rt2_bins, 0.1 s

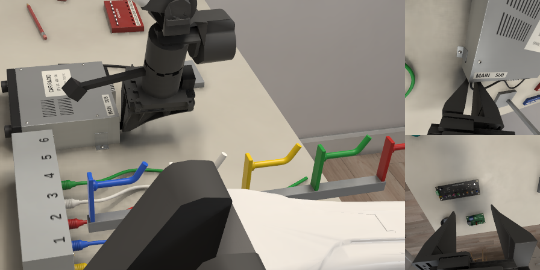R 398 -297 917, -4 1 -100, 0 100 1, 75. L 317 378 825, -3 34 -94, 0 94 34, 12. Camera 161 -499 1415, 25 79 -56, 96 -27 6

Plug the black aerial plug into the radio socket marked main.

0 128 128 128 128 128 128 0 128 128 129 128 129 128 148
